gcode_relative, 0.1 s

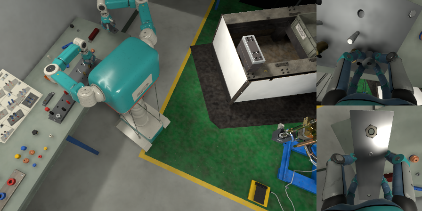R 497 -300 140, -1 0 -100, 72 70 -1, 53, tips 0 -35 123, 34 0 122, 0 32 122, -31 0 122. L 438 8 56, -1 -2 -100, 96 -28 0, 24, tips 0 18 123, 18 0 122, 0 -19 123, -19 0 122. Base. Camera -574 390 1298, 25 -31 -92, -79 -62 -1

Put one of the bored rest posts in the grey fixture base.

T1 G91 G1 X0.0 Y0.0 Z0.0 A0.0 B0.0 C0.0 S37.8
T2 G91 G1 X-0.3 Y-0.1 Z-2.2 A0.0 B0.0 C0.0 S9.1
